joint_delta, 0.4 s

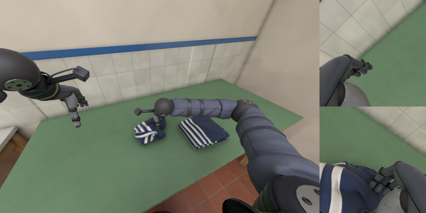R joints 78 44 -82 117 -135 89 -97, 534 -153 77, 0 0 -100, 98 -19 0, 42, tips 15 18 125, 21 75 125, 4 75 125, -12 76 122, -28 78 109. L joints 99 44 -71 117 72 -98 68, 506 148 266, 0 0 -100, -100 0 0, 96, tips 15 12 123, 21 -106 124, 4 -106 125, -13 -107 122, -28 -104 102. Torso joints 607. Head -19 39. Camera 131 -29 530, 74 -26 -62, -33 -94 0

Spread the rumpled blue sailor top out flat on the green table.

R481504490497477479508501t499500499i500500500m500500500r500500500l500500500
